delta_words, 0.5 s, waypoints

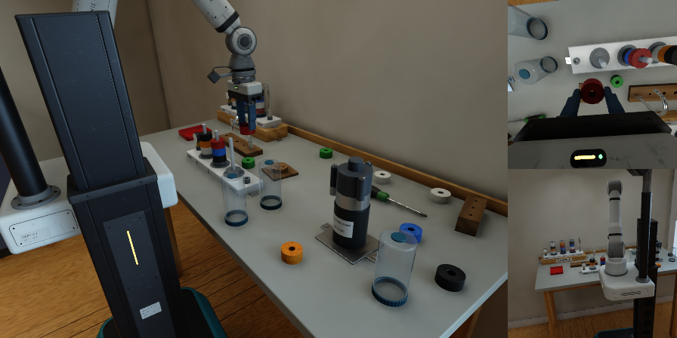R -37 280 882, 0 100 0, -55 0 84, 44. Base. Camera 465, -3 44 90, 100 6 0

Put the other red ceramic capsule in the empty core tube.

R left 52 down 4 near 1 tipaway 0 close 5 B500500500
